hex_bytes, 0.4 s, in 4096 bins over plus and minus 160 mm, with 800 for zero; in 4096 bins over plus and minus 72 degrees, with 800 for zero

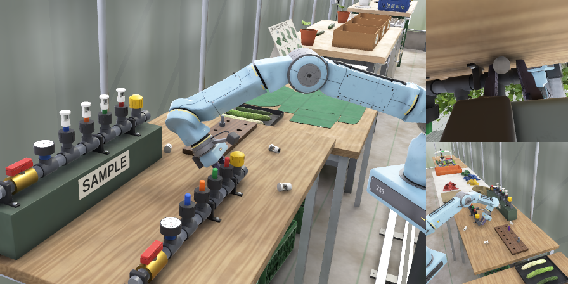R 62 553 1124, 60 77 -19, 30 0 96, 31. Base. Camera 571, 2 37 93, 100 -5 0

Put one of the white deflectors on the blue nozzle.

801801802800800800FFF800800800
